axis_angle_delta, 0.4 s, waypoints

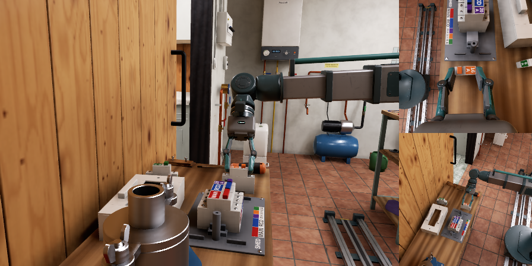R 682 150 63, -3 60 -80, 100 4 0, 44. Camera 629 918 309, 19 -96 -21, -98 -20 2

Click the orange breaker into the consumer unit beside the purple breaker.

position: 0.1 0.4 2.5; rotation: -0.86 -0.47 0.21 0.1; gripper: 3.4
